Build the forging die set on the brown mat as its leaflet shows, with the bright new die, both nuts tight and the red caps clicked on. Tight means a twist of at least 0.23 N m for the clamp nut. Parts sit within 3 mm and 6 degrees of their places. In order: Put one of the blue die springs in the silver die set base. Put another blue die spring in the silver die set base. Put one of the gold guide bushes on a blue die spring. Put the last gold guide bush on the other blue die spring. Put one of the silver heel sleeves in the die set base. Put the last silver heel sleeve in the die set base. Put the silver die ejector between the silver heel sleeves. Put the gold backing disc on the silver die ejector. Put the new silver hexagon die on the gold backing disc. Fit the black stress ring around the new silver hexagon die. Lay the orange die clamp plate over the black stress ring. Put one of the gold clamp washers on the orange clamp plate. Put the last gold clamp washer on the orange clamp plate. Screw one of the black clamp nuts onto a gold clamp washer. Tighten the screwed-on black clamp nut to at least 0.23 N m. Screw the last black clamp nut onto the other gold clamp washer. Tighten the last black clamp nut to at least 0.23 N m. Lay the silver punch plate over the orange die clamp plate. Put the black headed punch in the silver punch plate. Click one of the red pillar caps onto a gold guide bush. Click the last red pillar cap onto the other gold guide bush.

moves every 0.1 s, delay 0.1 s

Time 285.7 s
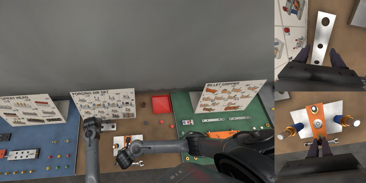C569 R485720227500600500600500506016e570650243 L433737272500600500504500400068e457650191 E471569

R500510501
R500511501
R500510501
R500510500
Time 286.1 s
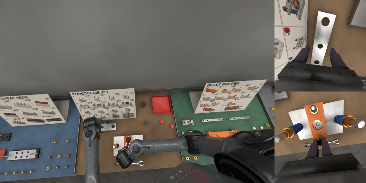C569 R485724227500600500600500506016e569650245 L433737272500600500504500400068e457650191 E471569

R500511500
R500507500
R500502500
hold
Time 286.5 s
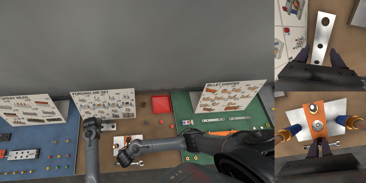C569 R485727227500600500600500506016e568650247 L433737272500600500504500400068e457650191 E471569

hold
R500500500500524500500
R500500500500547500500
R500500500500555500500
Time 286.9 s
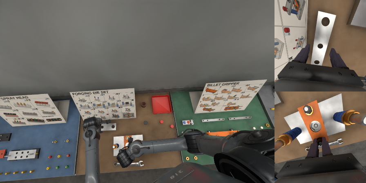C569 R485727227500600500596500472016e570650245 L433738272500600500504500400068e457650191 E471569

R500500500500556500500
R500500500500557500500
R500500500500556500500
R499500500500556500500
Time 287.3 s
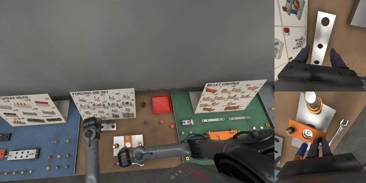C569 R485727227500600500542500409016e573650239 L433737272500600500504500400068e457650191 E471569

R499500500500556500500
R499500500500556500500
R499500500500556500500
R499500500500556500500
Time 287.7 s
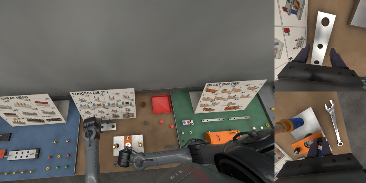C569 R485727227500600500459500409016e572650233 L433738272500600500504500400068e457650191 E471569

R499500500500555500500
R499500500500555500500
R499500500500556500500
R499500500500556500500
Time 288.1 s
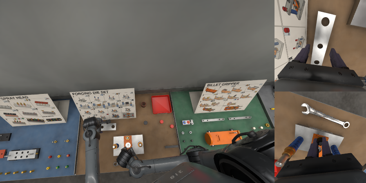C569 R485727227500600500405500470016e568649225 L433737272500600500504500400068e457650191 E471569

R499500500500556500500
R499500501500556500500
R500500501500556500500e488493476
R500500501500556500500e496497491
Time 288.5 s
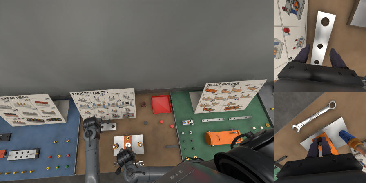C569 R485727227500600500414500552016e562646213 L433737271500600500504500400068e457650191 E471569

R500500500500556500500e500500500
R500500500500555500500e500500501
R500500500500555500500e501501501
R500500500500556500500e500500500
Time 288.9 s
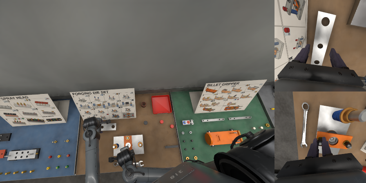C569 R485727227500600500482500598016e562646213 L433737272500600500504500400068e457650191 E471569

R500500500500552500500e500500500
R500500500500532500500e500500501
R500500500500511500500
hold
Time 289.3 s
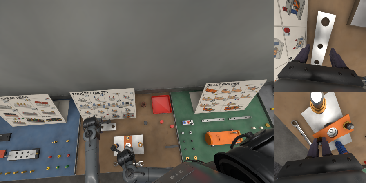C569 R485727227500600500532500595016e562646213 L433737272500600500504500400068e457650191 E471569

hold
R500500500500499500510
R500500500500497500500
R500500500500493500500
R500500500500487500500
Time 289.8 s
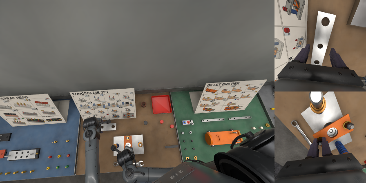C569 R485727227500600500529500596026e563647214 L433737272500600500504500400068e457650191 E471569

R500500500500470500500
R500500501500453500500e513507528
R501500501500446500500
R501500501500445500500
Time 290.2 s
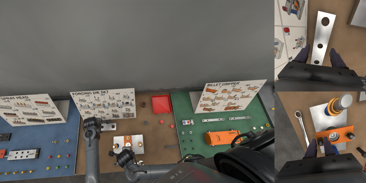C569 R485727227500600500476500597026e567649224 L433737272500600500504500400068e457650191 E471569

R500500499499445500500
R499500500499445500500
R500500500499445500500
R500500500500444501500
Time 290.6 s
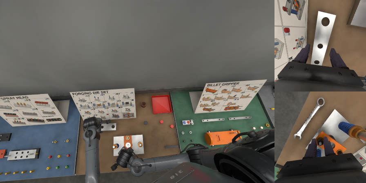C569 R485727227500600500411500546026e571650232 L433738272500600500504500400068e457650191 E471569

R500499500500445501500
R500500500499446500500
R500500500499445499500
R500500500500445500500
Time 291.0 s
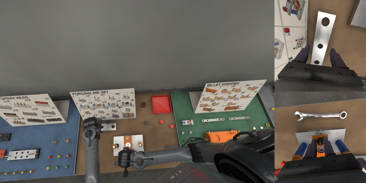C569 R485727227500600500407500464026e572650238 L433738272500600500504500400068e457650191 E471569

R500500500500445500500
R499500500499445500500
R499500500499445500500e492500514
R500500500500445500500
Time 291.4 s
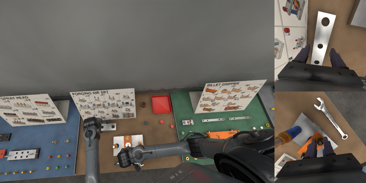C569 R485727227500600500466500406026e570650244 L433738272500600500504500400068e457650191 E471569

R501500501500445499500
R500500500500445499500
R499500499499445500500
R500500500499445500500 L500500500
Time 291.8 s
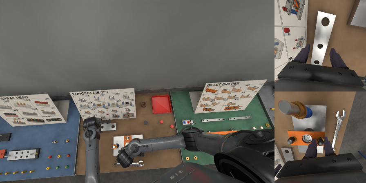C569 R485727227500600501548501412026e565649252 L433737272500600500504500400068e457650191 E471569

R500500500500445500500
R500500500500445500500
R500500500500445499500
R499500500500445499500
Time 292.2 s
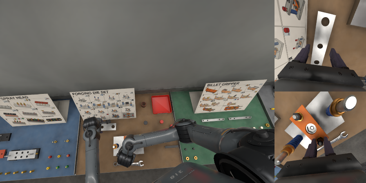C569 R485727227499600500598501478026e555646262 L433737272500600500504500400068e457650191 E471569

R499500500500445500500
R500500500500445500500
R501500500500445499500
R500500500500445499500
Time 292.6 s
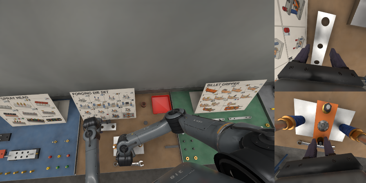C569 R485727227499600500581500559026e544639272 L433737272500600500504500400068e457650191 E471569

R500500500499445500500
R500500500499445500500
R500500500500445500500
R499499499500445500500
